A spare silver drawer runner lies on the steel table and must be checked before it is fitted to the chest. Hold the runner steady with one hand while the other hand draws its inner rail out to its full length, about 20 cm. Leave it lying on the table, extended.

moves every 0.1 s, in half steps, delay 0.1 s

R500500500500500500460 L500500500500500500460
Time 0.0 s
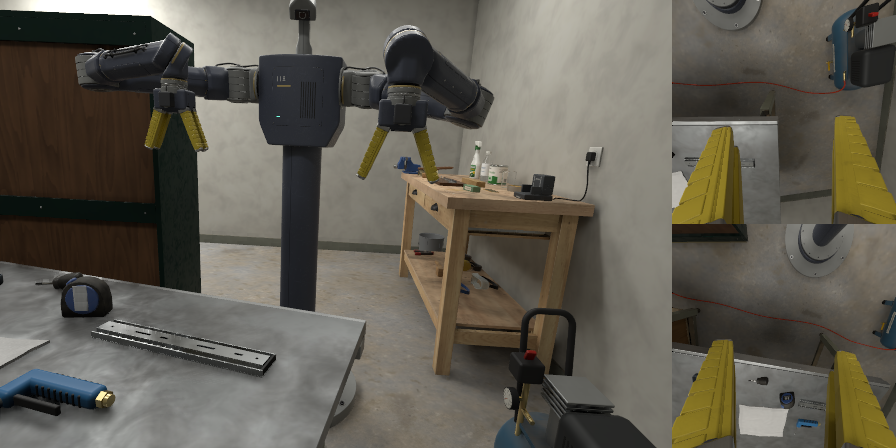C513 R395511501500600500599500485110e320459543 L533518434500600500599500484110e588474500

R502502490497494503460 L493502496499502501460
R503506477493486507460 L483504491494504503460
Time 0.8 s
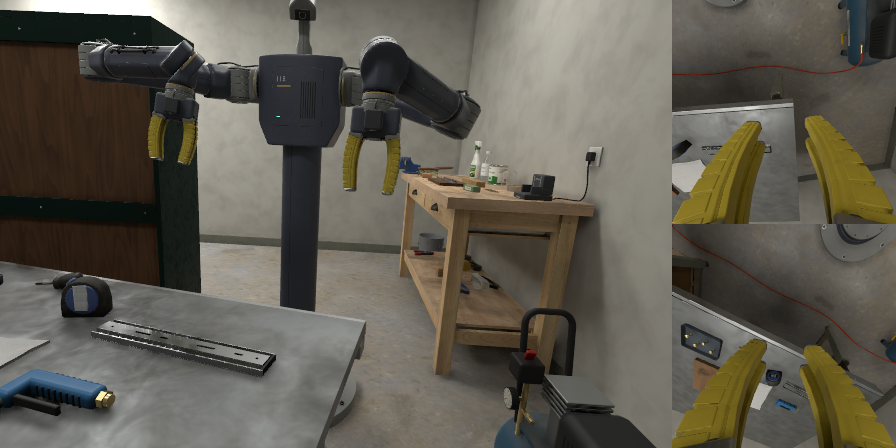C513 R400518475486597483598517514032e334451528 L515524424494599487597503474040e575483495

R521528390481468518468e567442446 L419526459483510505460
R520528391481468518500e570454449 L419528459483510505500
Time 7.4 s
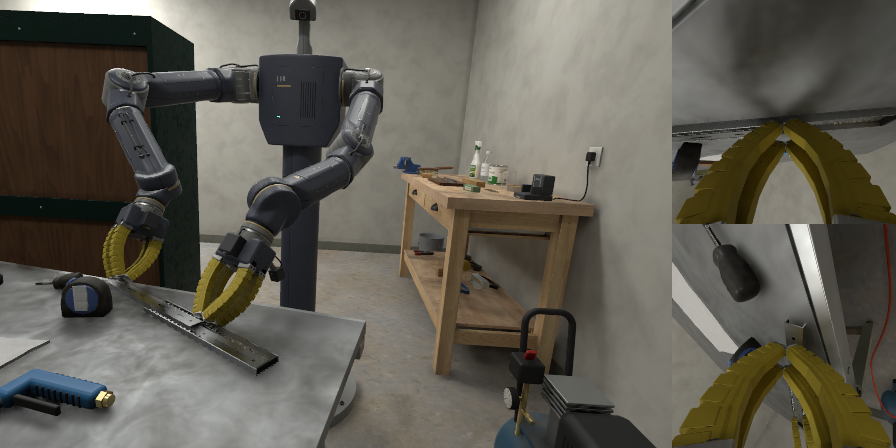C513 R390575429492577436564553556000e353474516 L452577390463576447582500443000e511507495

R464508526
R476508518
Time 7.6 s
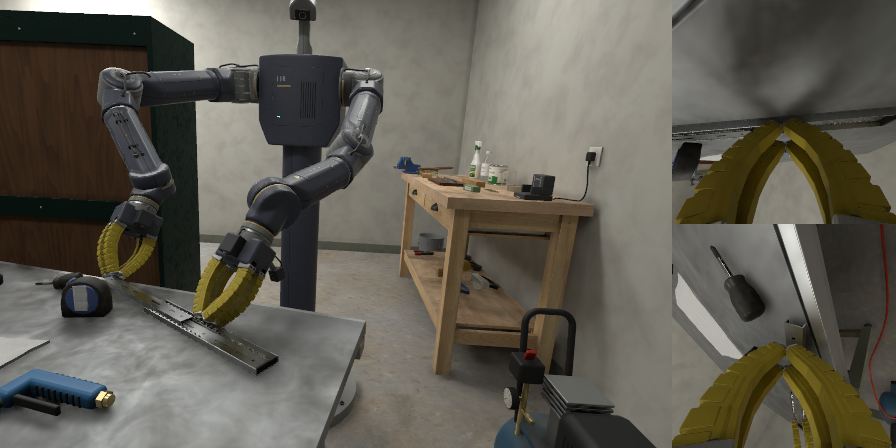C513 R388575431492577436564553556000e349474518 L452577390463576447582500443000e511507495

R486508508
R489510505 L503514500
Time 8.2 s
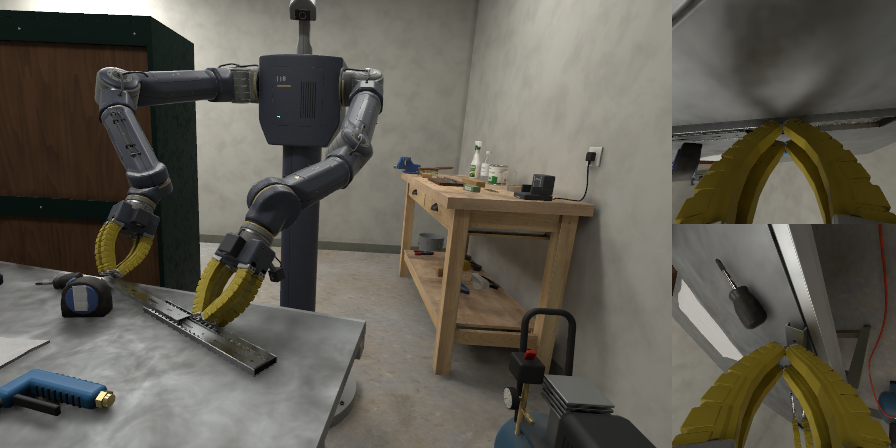C513 R386574432492577436564553556000e347473519 L451577390463576447582500443000e511507495

R497448500500500500540 L506494506
R500432497500500500540 L510474513500500500540
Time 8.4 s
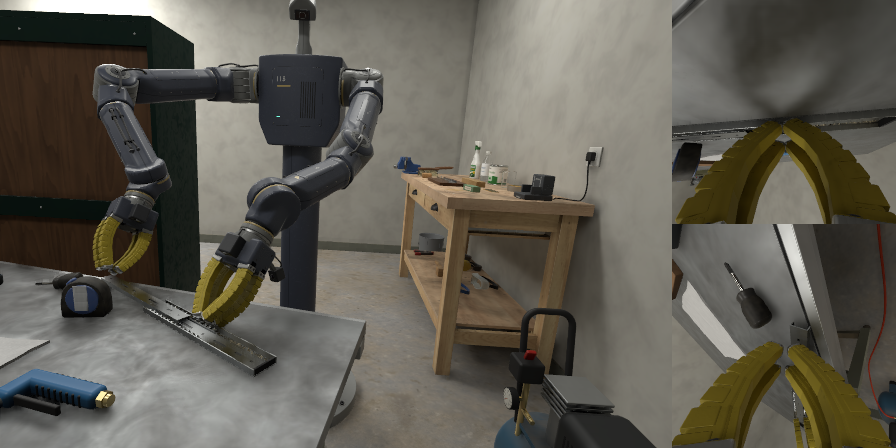C513 R386569432492577436564553556017e346469519 L452577391463577448582500443000e513508495

R497428500500500500540 L511446514500500500540
R500428500500500500540 L510426516500500500540
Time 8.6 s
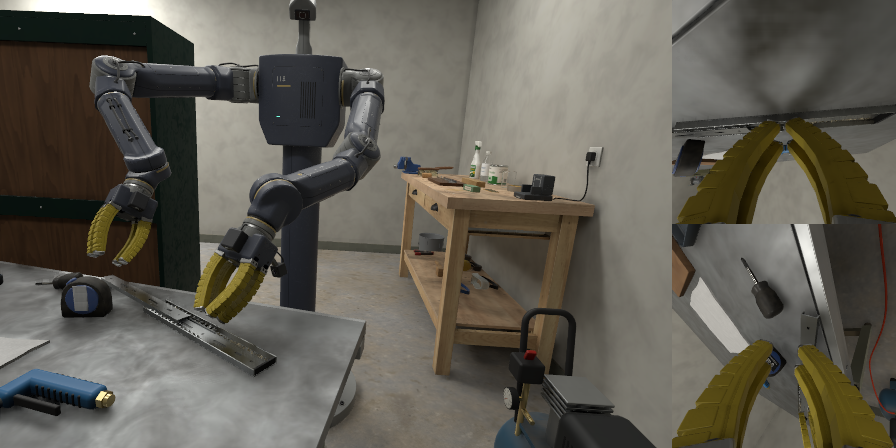C513 R386562432492577436564553555044e344463520 L453572392463577447582500443017e520510495

R500436500501500499540 L508418511500500500540e557486489
R500444500500500500540 L507420510500500500540
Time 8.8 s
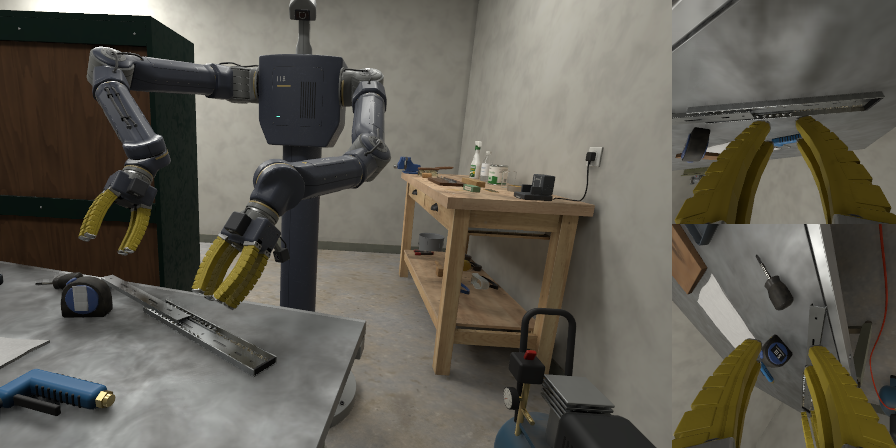C513 R386553432493577436565552556078e343458520 L454561394464576447582500443041e526509495

R500458500501500501539 L504434504500500500540
R501468499 L500450503501502501540
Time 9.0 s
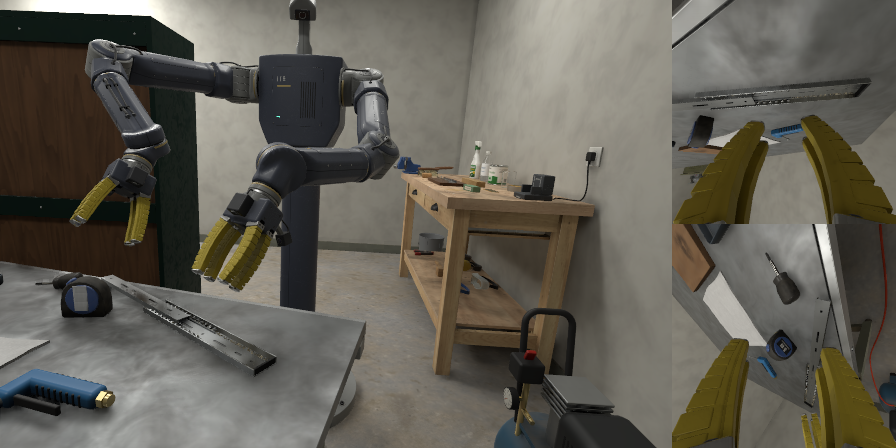C513 R386550432492577436564553555098e342454521 L454556394464576447582500443057e529507494

R501480499 L503466500501502501540
R500486500 L503478500500500500540
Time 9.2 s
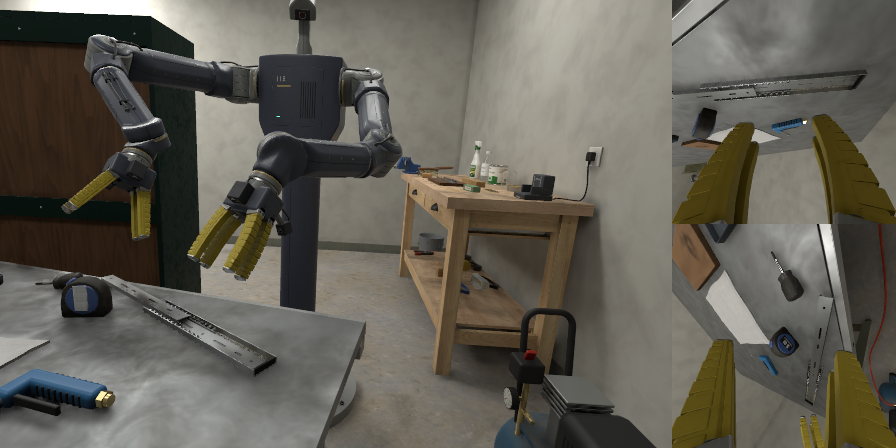C513 R386547432492577437564553556110e342452521 L455552394463576447582500443090e530506493

L500490500
hold
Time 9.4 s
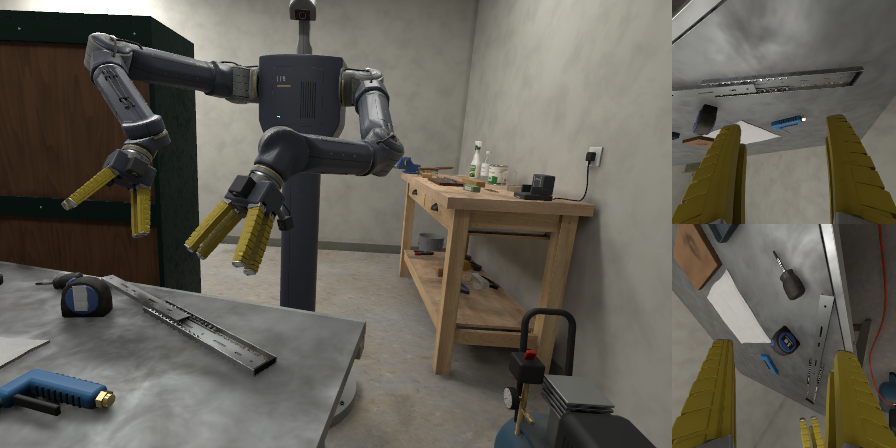C513 R386547432492577437564553556110e342451521 L455551394463576447582500443109e531506493

hold
hold
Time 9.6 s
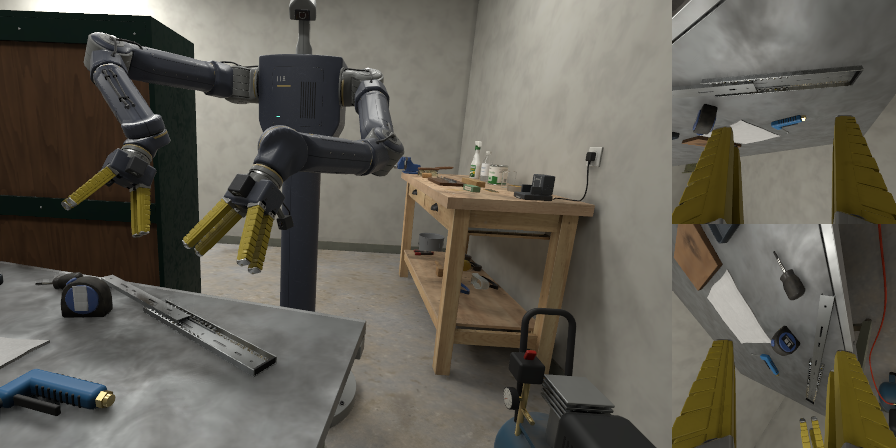C513 R386547432492577437564553556110e342451521 L455551394463576447582500443110e531506493

hold
hold
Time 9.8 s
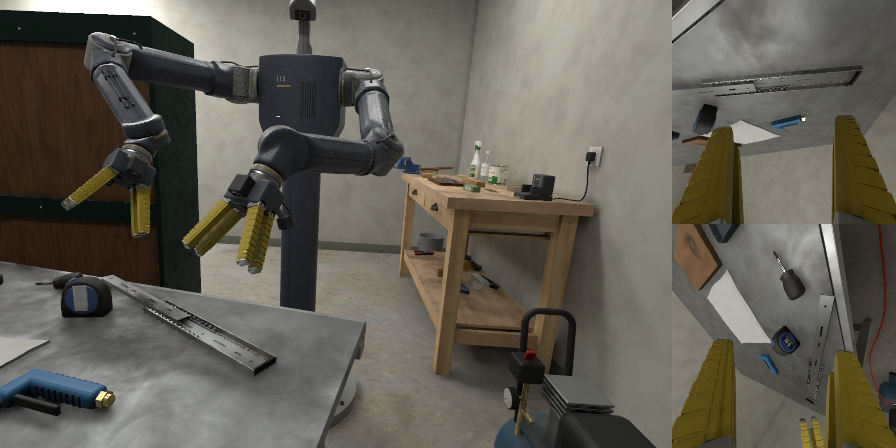C513 R386547432492577437564553556110e342452521 L455551394463576447582500443110e531506493

hold
hold
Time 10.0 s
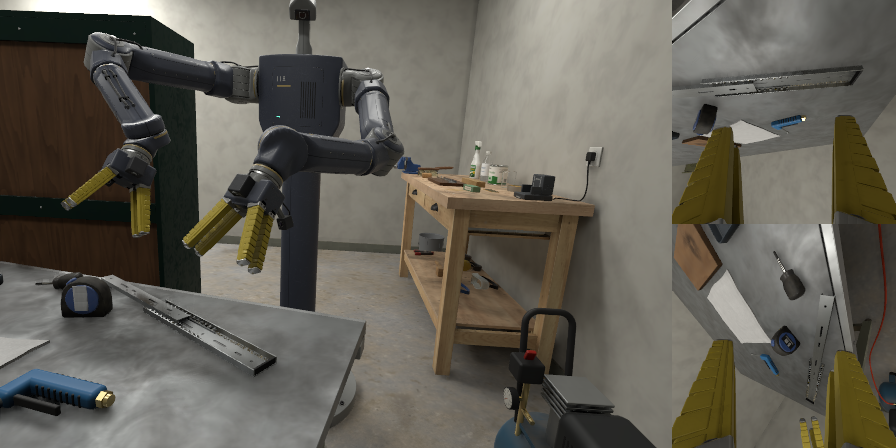C513 R386547432492577437564553556110e342452521 L455551394463576447582500443110e531506493

hold
hold
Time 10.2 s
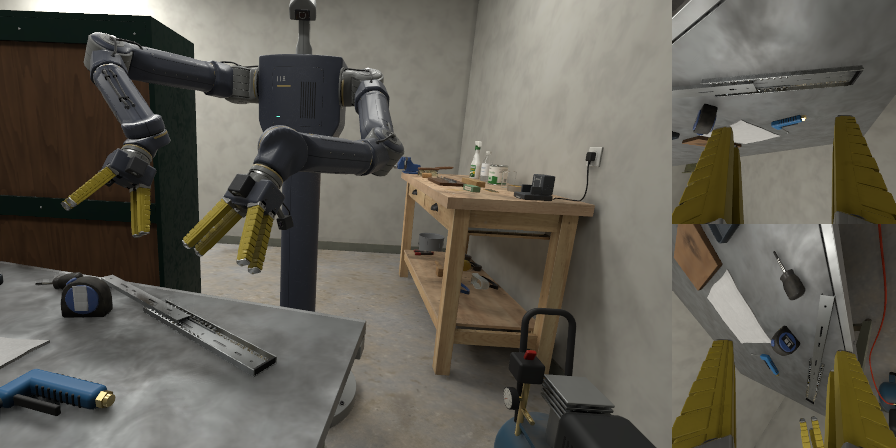C513 R386547432492577437564553556110e342452521 L455551394463576447582500443110e531506493

done
